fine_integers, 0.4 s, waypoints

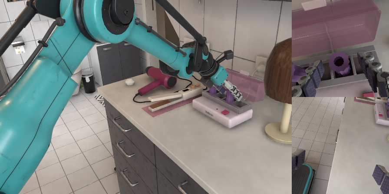R 522 -70 253, -3 78 -63, 100 1 -5, 116. L 812 448 89, 66 0 -75, 0 -100 0, 65. Camera 147 -124 516, 43 78 -45, 85 -51 -8
52186,-6953,25328,-16924,-16629,-7565,11599,81151,44800,8922,29418,71,10993,6481

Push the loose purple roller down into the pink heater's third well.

52120,-6971,25359,-16916,-16634,-7586,11600,75894,44751,14958,29418,67,11000,6478
